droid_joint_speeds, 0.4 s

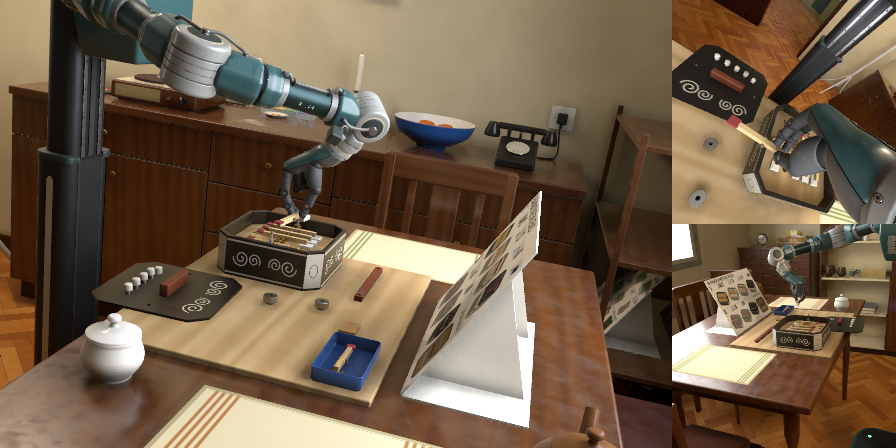R joints 73 23 -89 68 104 -105 -133, 497 -86 930, 0 -1 -100, -100 0 0, 3, tips 14 37 124, 23 55 125, 6 55 126, -10 43 56, -22 41 51. Torso joints 787. Base. Camera 1036 -1372 1321, -32 90 -28, 92 37 13

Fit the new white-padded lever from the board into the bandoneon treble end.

[0.00, -0.01, 0.00, -0.03, 0.00, 0.00, -0.02, 1.00, 0.000, 0.000, 0.000, 0.000, 0.000, 0.000, 0.000, 0.000, 0.000, 0.000, 0.000, 0.000, 0.000, 0.000, 0.000, 0.000, -0.099, 0.084, -0.072]
